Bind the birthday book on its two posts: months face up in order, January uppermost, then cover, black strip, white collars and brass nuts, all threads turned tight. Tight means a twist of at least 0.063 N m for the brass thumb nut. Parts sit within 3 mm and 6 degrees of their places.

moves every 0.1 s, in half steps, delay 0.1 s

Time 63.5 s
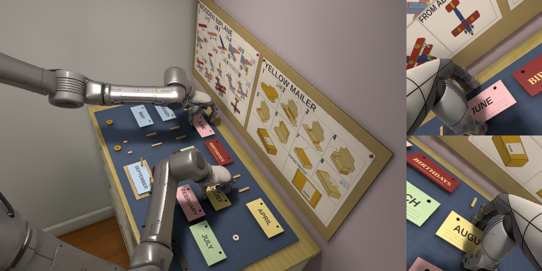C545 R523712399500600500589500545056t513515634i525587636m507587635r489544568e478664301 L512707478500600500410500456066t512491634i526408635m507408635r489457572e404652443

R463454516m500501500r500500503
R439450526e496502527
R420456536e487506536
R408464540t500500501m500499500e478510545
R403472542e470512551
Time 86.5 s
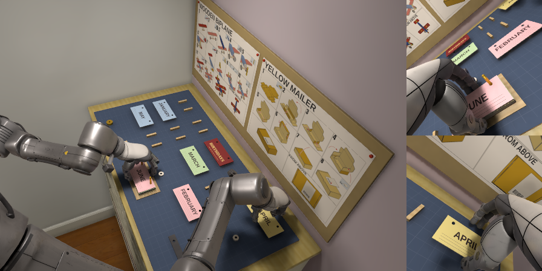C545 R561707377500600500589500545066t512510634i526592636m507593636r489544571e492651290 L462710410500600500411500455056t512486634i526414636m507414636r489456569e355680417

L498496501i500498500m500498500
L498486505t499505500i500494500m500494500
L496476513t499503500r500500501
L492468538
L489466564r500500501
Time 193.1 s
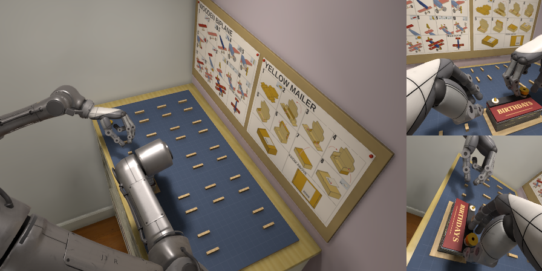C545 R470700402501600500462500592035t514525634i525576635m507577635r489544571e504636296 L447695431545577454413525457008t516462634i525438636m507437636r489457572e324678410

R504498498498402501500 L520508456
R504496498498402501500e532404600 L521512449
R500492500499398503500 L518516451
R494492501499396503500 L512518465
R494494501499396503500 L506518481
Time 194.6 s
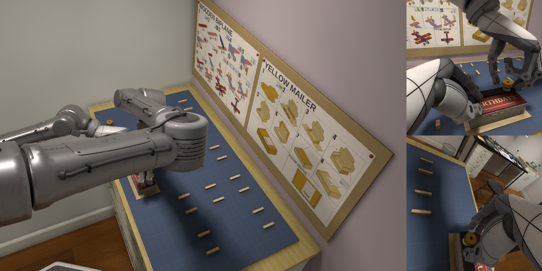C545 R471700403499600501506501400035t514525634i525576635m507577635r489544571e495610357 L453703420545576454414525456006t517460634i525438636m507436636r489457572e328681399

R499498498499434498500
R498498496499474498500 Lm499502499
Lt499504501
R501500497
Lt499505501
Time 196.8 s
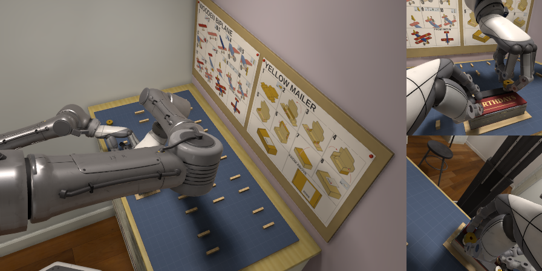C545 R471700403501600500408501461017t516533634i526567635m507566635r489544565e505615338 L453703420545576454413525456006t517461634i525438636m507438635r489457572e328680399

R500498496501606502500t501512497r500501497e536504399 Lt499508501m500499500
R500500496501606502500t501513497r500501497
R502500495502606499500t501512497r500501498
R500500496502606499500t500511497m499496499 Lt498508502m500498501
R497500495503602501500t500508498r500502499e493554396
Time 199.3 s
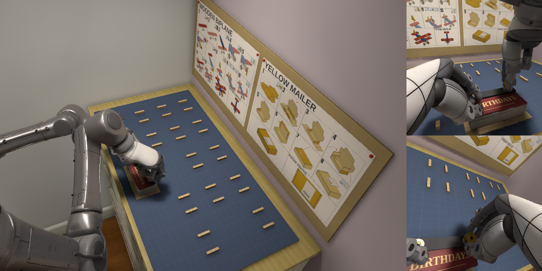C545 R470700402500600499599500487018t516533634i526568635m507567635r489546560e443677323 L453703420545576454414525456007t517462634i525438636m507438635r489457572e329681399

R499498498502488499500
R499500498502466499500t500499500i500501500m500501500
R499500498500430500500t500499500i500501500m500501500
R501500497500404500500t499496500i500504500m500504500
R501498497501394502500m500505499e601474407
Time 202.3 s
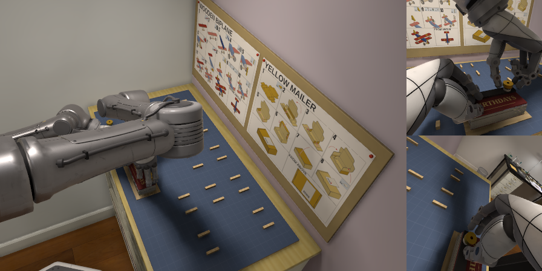C545 R470700403500600500534500406031t515527634i526574635m507575635r489543571e493606361 L453703420545576454414525456007t517461634i525438636m507437635r489457572e329681399

hold
hold
R499500498t500502500i500498500m500497500
R499500498500502500500t501504500i500496500m500495500
R499500498500504500500i500496500
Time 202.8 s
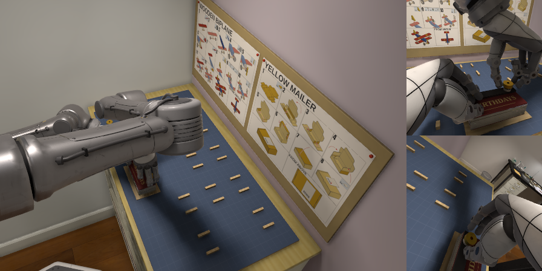C545 R471700403500600500534500406027t515529634i526572635m507572635r489543571e493606361 L453703420545576454414525456007t517461634i525438636m507437635r489457572e329681399

R499498498500508500500t500503500i500496500m500495500
R499498498500514500500t500503500i500496500m500496500
R502498499501528502500
R502500499501558502500t500500501i499500500m501500500
R501500497500588500500t500503499i499498499m500498499
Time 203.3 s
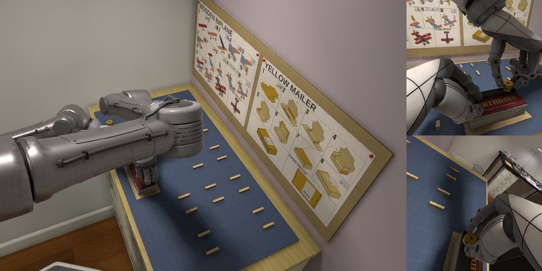C545 R471700403500600500510500400020t516532634i526569635m507568636r489543571e494608359 L453703420545576454414525456007t517461634i525438636m507437635r489457572e329681399

R501500497500604500500t500508498i499496499m500495498r500500497e520516468
R501500497500606500500t501511496i499494498m499494497
R501498497500606500500t501511497m500495498r500500497
R501498497501606502500t501511497i499494498m500494498r500500497
R501498497503606501500t500511497m500495499r500500497e542508423
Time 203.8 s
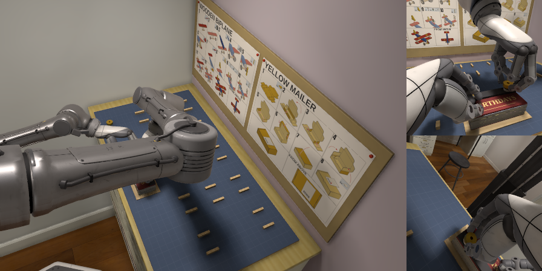C545 R471700403501600499424500435017t516533634i525567635m507566634r489543567e502613346 L453703420545576454413525456008t517461634i525438636m507437635r489457572e328681399

R502498495503606501500t500511497r500500497
R502498495501606502500t500511497r500501497
R500498496501606502500t500511497r500501497e536500402
R500500496502608499500t500511497r500501497
R502500495502606499500t500511497r500501498
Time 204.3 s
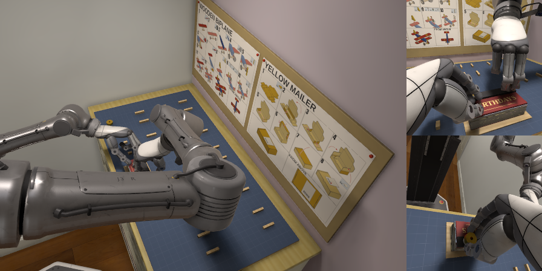C545 R471700403501600499404501527017t516534634i525567635m507566635r489544562e512613323 L453703420545576454413525456007t517461634i525438636m507437635r489457572e328681399

R499500494503602501500t500511497e512514409 Lt498511501
R497500495503598501500t500510498r500502499e491564397
R495500494503598501500t500510497
R494500496504602498500t500510497
R494500496504606498500t500510497m500494497 Lt499500500i500502499m500502499r500500499
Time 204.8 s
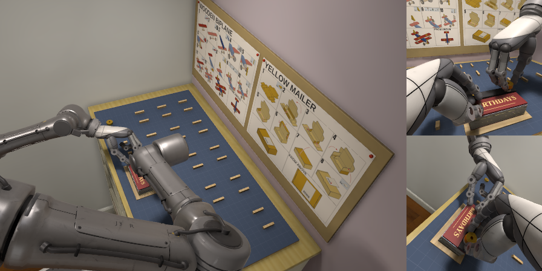C545 R471700402500600498463502593017t516534634i525568635m507566635r489547560e507631299 L454703420545576454413525456008t516462633i525438636m507437635r489457572e328681399

R494498496504608498500t500510497 Lt500493498i499504498m500504498r500500497
R495498498503608496500t500510497 Lt501489497i499505498m500506498
R496500500501606497500t499510498 Lt500491497r500500497
R496498500501606497500t499510497 Lt500495498r500500497
R496498500500608496500t499510497 Lt499498499m499504498r500500497
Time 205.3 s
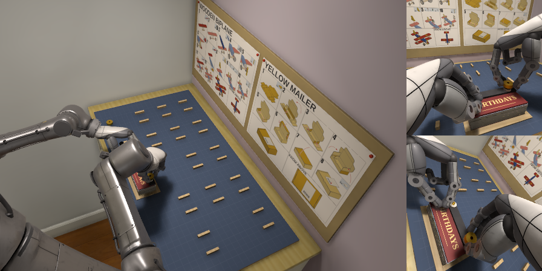C545 R471700402498600500556501583017t516534634i525567635m507566635r489547560e480663296 L454703420545576454414525457000t518454631i525442634m507439634r489457567e329681399

R496498500498608496500t499510497e388566581 Lt499499500r500500497
R496498500498606496500t499511497e405544591 Lt499499500m499503499r500499497
R496498500498602496500t499511497e419526592 Lt499499500i500501499r500499497
R496496502498594496500t499511497m499495499e403522591 Lt499499500i500501500r500499497
R496498502498574496500t499511497e378524577 Lt499499500
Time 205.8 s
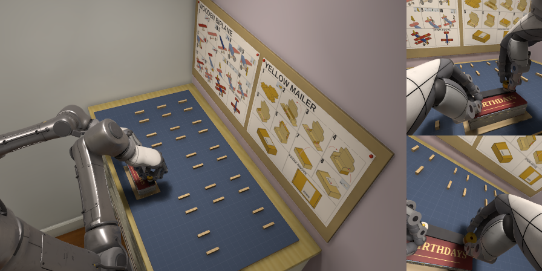C545 R471700402499600501600501503017t516533634i525567635m507566635r489547560e453675317 L454703420546576454414525457000t518454632i525442634m507439634r489455562e329681399

R496498500496538497500t499511496i500495499 Lt499499500r500499498
Rt499511497 Lt499507503i501495501m500498502r500501510
R499498498499500498500t499510497m500494497
Rt499510497
Rt499506499i499497499m500497499 Lt499504501i500499500m500498502
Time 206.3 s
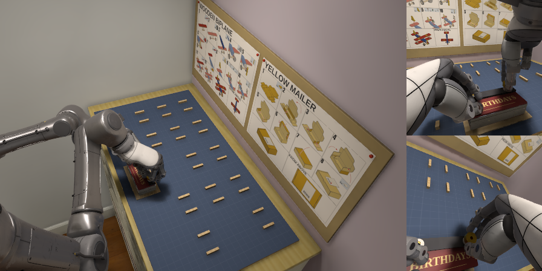C545 R471700402500600500599500486016t516534634i526567635m506566635r489547560e443677322 L453703420546576454414525457004t517458634i526437635m507438634r490456571e328681399

Rt500501500i499500500m500500501 Lt499505501
R498498501500494500500t500499500i500501500m500501500
R497498499500488500500m500501500 Lt499506501
R499500498500466500500i500501500 Lm499497502
R501500497500430500500t500499500i500501500m500501500 Lt499506501
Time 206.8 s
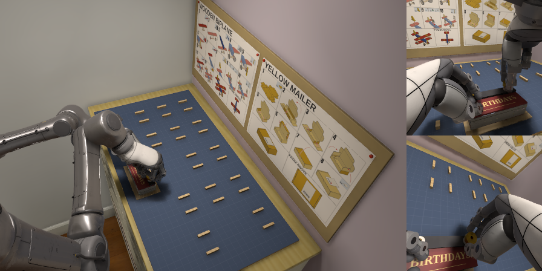C545 R470700402500600499600500505020t516533634i526570635m506568636r489547560e446677319 L453703420546576454414525457005t517460634i526437635m507438635r489456572e329681399

R501498497501404502500t499496500i500504500m500504500 Lt499507501
R501498497501394502500t499495500i500504500m500507499r500498505e597476404 Lm500497502
R501498497503394501500 Lt499506502
R501498497501394502500m501503500r500499506e615442417 Lt499506502
R501498497501392502500m501500500r500499506
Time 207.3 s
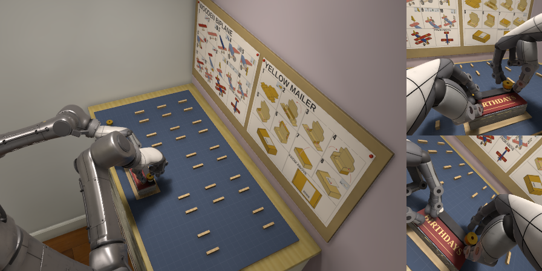C545 R470700402501600499561500579031t515528634i526574635m506575635r489545566e471669298 L453703420545576454414525457007t517461634i526437635m507438635r489456572e328681399

R501498497502392504500r500499505 Lm500496502
R502498499502392504500 Lt499507502
R502496499502392504500r500500502
R502496499500392504500
R503496501500394504500 Lm500497502
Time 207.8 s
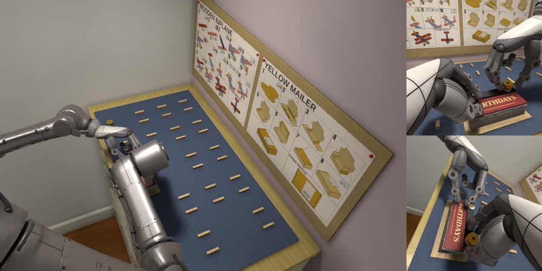C545 R470701402501600499457501590031t515528634i526574635m507575635r489544571e501641295 L453703420545576454414525456007t517461634i526437635m507437636r489456572e328681399

R505496502499394503500 Lt499508502
R505496502499396503500e543400599
R502494504499394503500
R497494504499392503500 Lm500498501
R497494504499392503500
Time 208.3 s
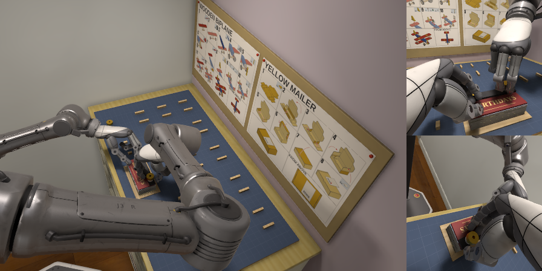C545 R471701402501600501403501526031t515528634i526574635m507575635r489544572e510619318 L453703420545576454414525456007t517461634i526437635m507437636r489456572e328681399

R496496502496392502500 Lt498508502
R496496502497392499500
R496496502497392499500e461484605 Lm500498500
R498498501497390499500 Lt498509501m500499500
R499498503497390499500
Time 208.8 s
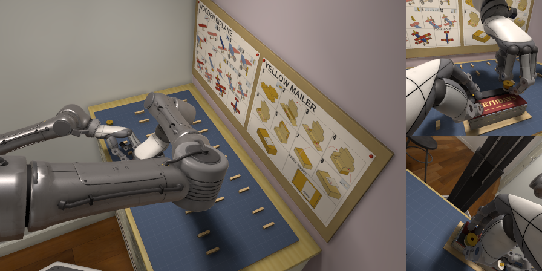C545 R471700402499600501425500433031t515528634i526574635m507575635r489544572e502617344 L453703420545576454413525456008t517460634i526437635m507435636r489456572e328681399

R498498501497392499500e461484573
R497496499498392496500 Lt498510502
R497496499498392496500
R496498502499392498500e479470542 Lm500501499
R498498501499412498500e485450541
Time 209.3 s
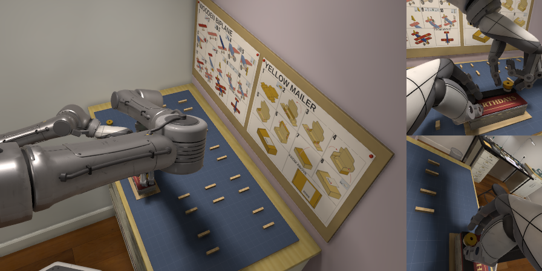C545 R471700403499600500514500401031t515528634i526574635m507575635r489544572e494611357 L453703420545576454414525456008t517461634i526437635m507436636r489456572e328681399

R499498498499452498500
Lm500501500
hold
hold
R499498498500502500500t500502500i500497500m500498500 Lt498511502
Rt501503500i500495500m500496500
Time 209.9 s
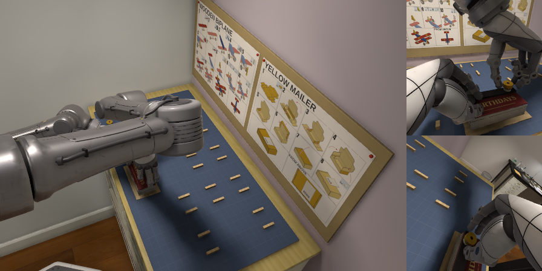C545 R471700403500600500535500406030t515528634i526574635m507575635r489544572e493607360 L453703420545576454414525456007t517461634i526437635m507437635r489456572e328681399

R499498498502504499500i500495500m500496500
R499500498502508499500t500503500i500495500m500496500
R500500500500516500500t500503501m500496501 Lt498511503
R500498500500528500500i499500500
R500498500500560500500t500501500i499498500m499500500e505510488
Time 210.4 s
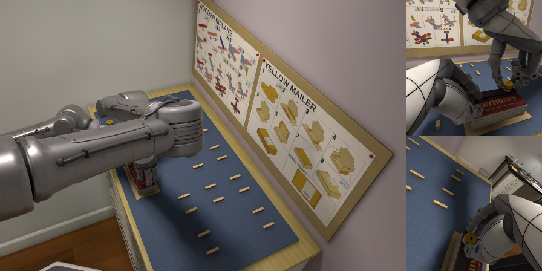C545 R471700403500600500522500403020t515532635i526569636m507569636r489544572e494608360 L453703420545576454414525456007t517461634i526437635m507437635r489456572e328681399

R501500497500590500500t500503499i499496499m500498499r500500499
R501500497500608500500r500500497 Lt498512502
R501500497501610502500t500504499i499494499m500497499e529516452
R501500497501610502500t500504499r500500497 Lt498512502
R501500497501610502500t500505499r500500497 Lt498512502
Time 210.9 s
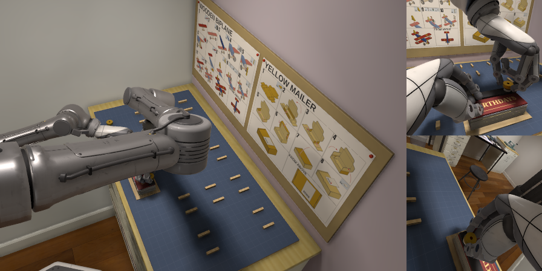C545 R471700403501600500443500418018t516533634i526567636m507567635r489544569e500612349 L453703420545576454414525456007t517461635i526437635m507437635r489456572e328680399

R501498497501610502500t500505499i500496499r500500497e543510416
R501498497503610501500r500501498
R501500497503610501500e540502402
R500500496503610501500
R502500495502604499500 Lt498513502
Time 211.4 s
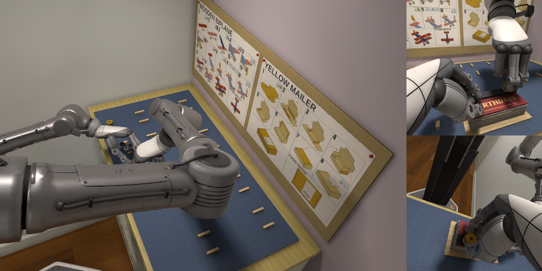C545 R471700403501600499400501506018t516533634i526566636m507567635r489545565e511613325 L453703420545576454414525456007t517461634i526437635m507437635r489456572e328680399

R502500495502598499500
R498500496503594501500e508524413
R496500496503590501500e487570403
R496500496504592500500
R494502496504600498500
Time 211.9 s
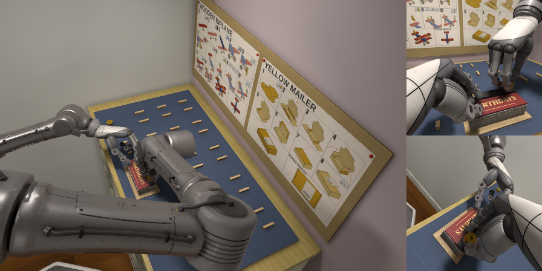C545 R471700402500600498441501581018t516533634i527567636m507567635r489545565e510624302 L453703420545576454414525456008t517461634i526437635m507437635r489456572e329681399

R494500496503608496500
R496500497503612496500t500503499
R497500499503612496500
R497500499500612496500t500504499
R496500500500612496500
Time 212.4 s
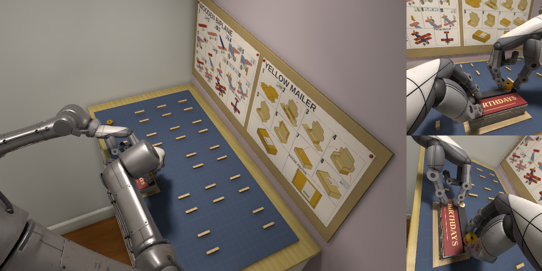C545 R471700402498600500535501594018t516533634i527567636m507568635r489545565e484659295 L453703420545576454414525456008t517461634i526437635m507437635r489456572e329681399

R496500500500612496500e386580571
R497498499498594496500r500500499
R496498497498552496500
Lt498512502
R496498497498502496500
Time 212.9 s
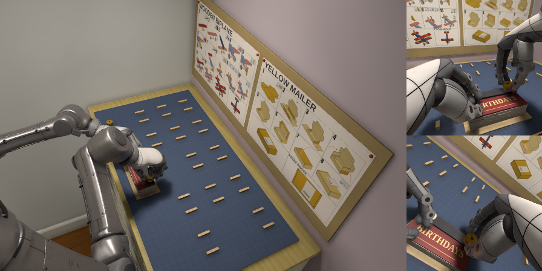C545 R471700402499600501589501545018t516533634i527567636m507568635r489545564e465672306 L453703420545576454414525456008t517461634i526437635m507437635r489456572e329681399

hold
hold
R497498499t501506498i498495498m500497499
R497498499500504500500t501511497i498492497m500494498
R497498499500528500500t502515496i498490497m500492497r500501498
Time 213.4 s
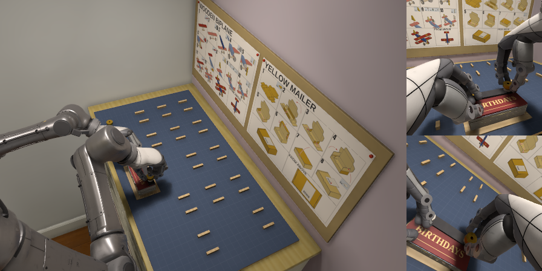C545 R471700402500600500590500544017t516534634i526567636m507567635r489545564e464672307 L453703420545576454414525456008t517462634i526437635m507437635r489456572e329681399

R497498499500550500500t501514496
R497498499499538498500t501514496r500501497 Lt498511502
R497498499499516498500t501514496
Rt501514496
Rt501514496
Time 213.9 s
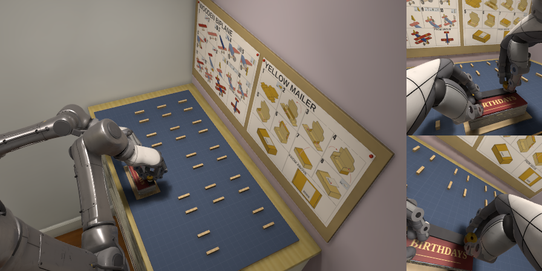C545 R470700402500600500598500519016t516534634i526566636m507567635r489546561e456674313 L453703420545576454414525456008t517461634i526437635m507437635r489456572e329681399

Rt501511497i498493498m500495498
R497498499500498500500t500504499i499498499m500498499 Lt498511502
R499498498500496500500t500499500i500501500m500501500
R499500498500490500500e517494494
R499500498500478500500t500499500
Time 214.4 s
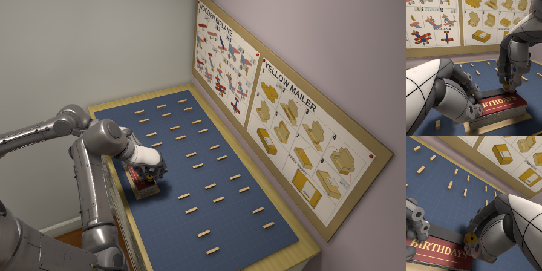C545 R470700402500600500597500523019t516533634i526568636m507568635r489546561e458674312 L453703420545576454414525456008t517461634i526437635m507437635r489456572e329681399

R499498498500446500500t500499500i500501500m500501500 Lt498511502
R501498497500412500500t499497500i500503500m500503500e587462429
R501498497500396500500t499494500i500508499m500506500r500499503
R501498497501392502500i499506499m500506499r500499506e612426428
R499498498502392504500t500497500i499503500m500503500r500499506
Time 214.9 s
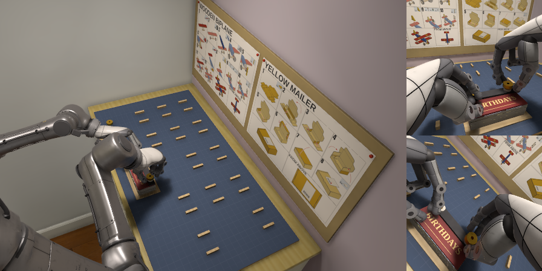C545 R470701402501600499556500583031t515528634i526575635m507574635r489545564e480663297 L453703420545576454414525456008t517461634i526437635m507437635r489456572e329681399

R499498498502392504500r500499506 Lt498510502
R502496499501392502500i500499500r500499504
R502496499501392502500m500499500r500499503
R503496501500396504500
R503496501500402504500
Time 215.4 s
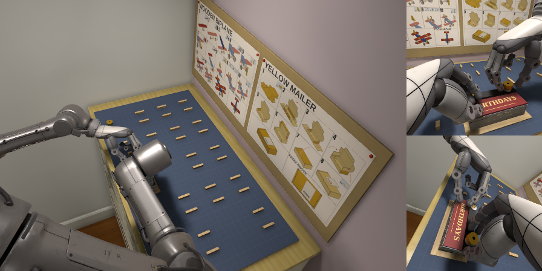C545 R470701402501600499462501592031t515527634i526574635m507574635r490544571e506632298 L453703420545576454414525456008t517461634i526437635m507437635r489456572e329681399

R504494503499406503500
R505496502499410503500
R504494503498408501500
R496494502499400503500
R495494503499394503500
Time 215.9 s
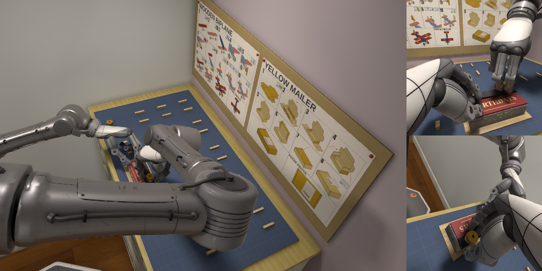C545 R472701402501600500405501531031t515527634i526574635m507574635r490544571e513610321 L453703420545576454413525456008t517461634i526437635m507437635r489456572e329681399

R495496503499392503500
R495496503498392501500 Lt498509502
R496498502497392499500e456494605
R496498502496390497500
R498498501496392497500
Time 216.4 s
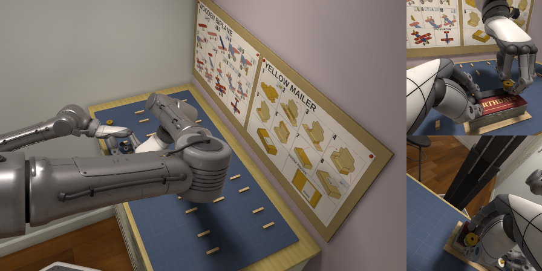C545 R471700402500600501422500438031t515527634i526574635m507574635r490544571e503612345 L453703420545576454413525456008t517461634i526437635m507437635r489456572e329681399

R498498501499392498500e456492573
R498498501499392498500
R498498501499392498500e468482552
R497498499499392498500
R497498499498412496500 Lt498509503
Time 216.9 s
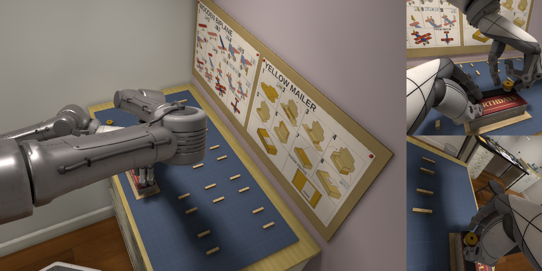C545 R471700403499600500508500400031t515527634i526574635m507574635r490544571e494608359 L453703420545576454414525456007t517461634i526437635m507437635r489456572e329681399

R497498499499452498500
hold
hold
hold
hold
Rt500501500i500499500m500499500 Lt498511501
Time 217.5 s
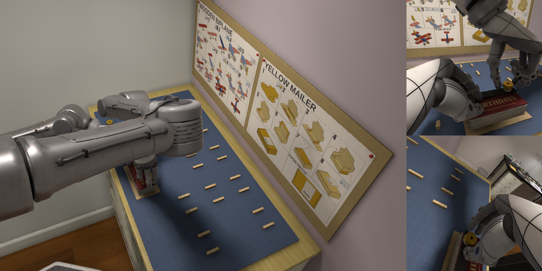C545 R470700403500600500529500404031t515527634i526574635m507574635r490544571e493607360 L453703420545576454414525456007t517460635i526437635m507437635r489456572e328681399

R499498498502502499500t501504500i500495500m500495500
R499498498502504499500
R501498497500508500500t501504500i500495500m500495500 Lt498511502
R501500497500516500500t501503500i500496500m500496500
R500500500500526500500t500503500
R500500500500554500500t500499500i500499500m500499500e504506491 Lt498511502
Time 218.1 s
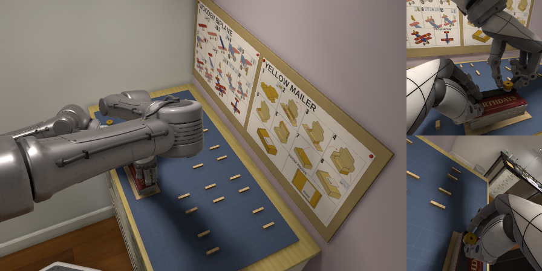C545 R471700403500600500520500402020t516532634i526568636m507568636r490544571e494608359 L453703420545576454414525456007t517461634i526437635m507438635r489456572e329681399

R502500499500580500500t500503499i499497499m500498499r500500499
R501500497500592500500t500503499r500500497
R501500497500596500500t500504499i499496499m500497499
R501500497501596502500t500504499r500500497e530514449
R501498497501596502500t500504499r500500497
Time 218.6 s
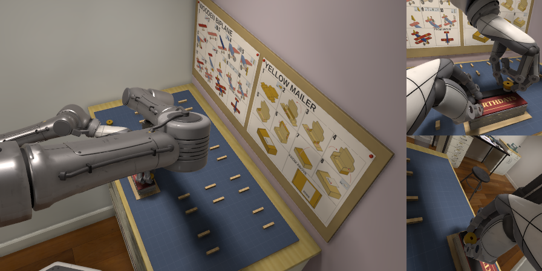C545 R471700403501600500447500415019t516532634i526568636m507567635r490544568e499612351 L453703420545576454414525456007t517461634i526437635m507438635r489456572e329681399

R501498497501596502500t500504499r500501497e537506432
R501500497501596502500t500504499
R501498497501596502500
R500498496503596501500e536500415
R500500496502596499500
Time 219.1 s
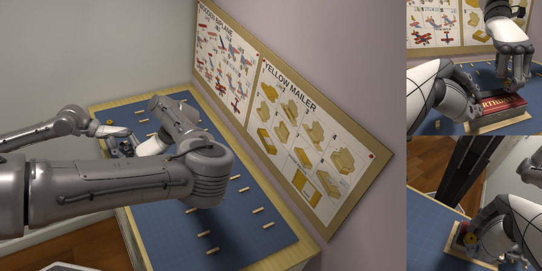C545 R471700403500600499401500486019t516532634i525567636m507567635r490545565e509612331 L453703420545576454414525456007t517461634i526437635m507437635r489456572e328681399

R500500496502596499500
R500500496503592501500
R500500496503588501500
R498498496503558501500e509496455
R496498497503524501500t500503500
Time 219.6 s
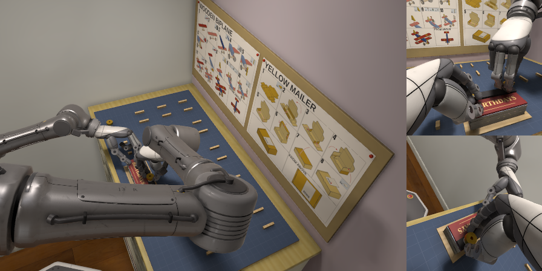C545 R471700402500600499423501563019t516533634i526568636m507568635r490545565e514610314 L453703420545576454414525456007t517461634i526437635m507437635r489456572e328681399

Rt499503500i500497499
Rt499503500
Rt500504499m499497499
Rt500508498i499496499m499495498r500500499
R499500498500502500500t500510497i499495499m500494498r500501498
R499500498500524500500t500510497i499494498m500493497r500501497
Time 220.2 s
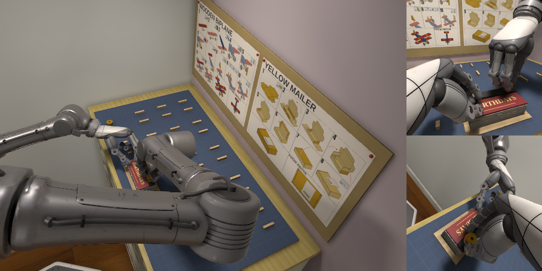C545 R471700402500600500426500567018t516533634i526567635m506567635r490545564e514611313 L453703420545576454413525456007t517461634i526437635m507437635r489456572e329681399

R499500498500548500500t500510498
R498498496502542499500t500511497i499493498r499501498
R498498496502520499500t500513496m500493497
Rt500514496i499492498m500491497
Rt500513496
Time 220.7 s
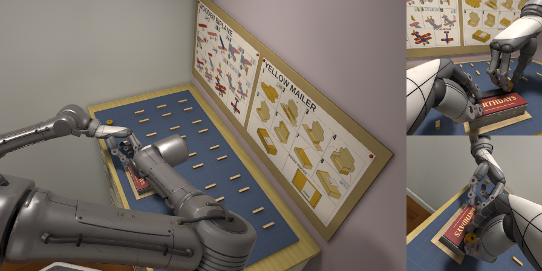C545 R471700402500600500445500584016t516534634i526567635m507567635r489546561e512619305 L453703420545576454413525456008t517461634i526437635m507437635r489456572e328681399

Rt500513496 Lt498510502
R497500499500510500500t500512496i498493498m499492497
R495500498500548500500t499509497i498494498m499494497r500500499
R496500497500586500500t499508498i499496499m500495498
R498500496502606499500t499507498
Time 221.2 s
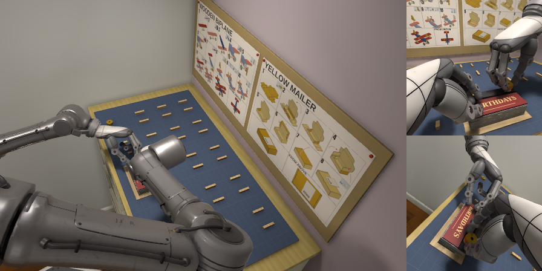C545 R471700402500600499466501594017t516534634i526566635m506567635r489546560e506633297 L453703420545576454413525456008t517461634i526437635m507437635r489456572e328681399

R499500498502612499500t499506498i499497499m500496498
R497500499501612497500t499505499m500496499r500500501
R497500499501612497500t499504499r500500502
R497500499499612498500t499504499r500499502e393590558 Lt498510503
R497500499498600496500t499504499i500497499r500499502
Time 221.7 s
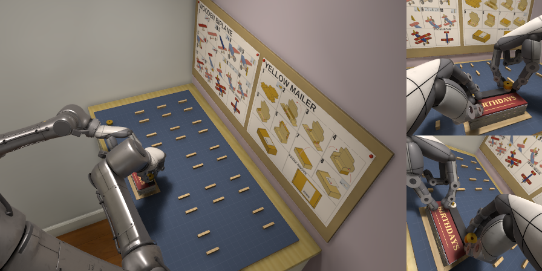C545 R471700402498600501561500580018t516533634i526567636m507568636r489546561e478664299 L453703420545576454413525456007t517461634i526437635m507437635r489456572e329681399

R497500499498562496500t499504499
Rt499504499 Lt498510502
Rt498504499r501500501
Rt498504499
Rt499506498i499497499m499493497 Lt498511501
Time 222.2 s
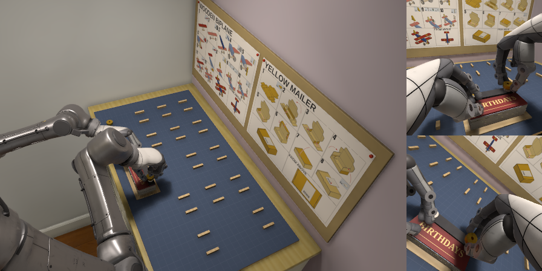C545 R470700402500600501585500552018t516533634i526567635m507568636r489545563e470669305 L453703420545576454413525456007t517461635i526437635m507437635r489456572e329681399

Rt499511497i498494498m499491496
R499500498500508500500t500514496i498493498m499490496r499500499
R499498498500532500500t500514496r499501498 Lt498511502
R498498496500550500500t499514496
R496500497497536499500t499514496r500501498e468512534
